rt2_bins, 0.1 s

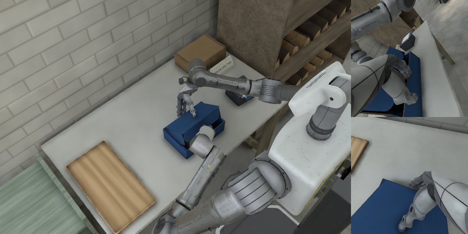R 615 1 913, -59 42 -69, 76 1 -65, 104, tips 9 -9 133, 25 113 135, 7 112 136, -11 110 132. L 452 41 891, 25 0 -97, -39 91 -10, 59, tips 12 -13 134, 25 -88 136, 6 -88 136, -11 -88 132. Base. Camera -86 624 2173, 46 -37 -81, -67 -74 -4

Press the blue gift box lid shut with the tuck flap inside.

0 126 128 125 128 119 128 0 128 128 128 128 128 128 128 128 128 128 129 128 127 128 128 128 128 128 111 128 128 128 128 128 128 128 128 128 128 128 128 128 128 128
